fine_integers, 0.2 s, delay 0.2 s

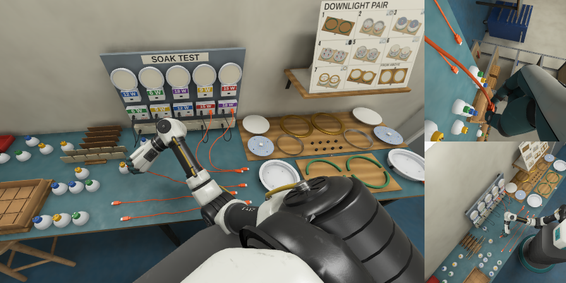R 520 -11 155, 63 55 -55, -66 75 -1, 0, tips 15 37 124, 16 60 125, 7 44 64, -10 41 57, -22 41 52. Base. Head -36 50. Camera 55 -48 717, 52 -38 -77, -59 -81 0
52006,-1083,15461,-7774,20432,4049,45,1469,3669,12390,1573,6037,12530,674,4390,6389,-958,4077,5739,-2158,4091,5154,0,0,0,-6288,8680

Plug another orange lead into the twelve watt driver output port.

53908,-6918,21043,-4616,21104,2345,0,1671,4989,11978,1853,4726,12020,672,4491,6260,-1060,4157,5662,-2150,4171,5102,7,-1,0,-6291,8680
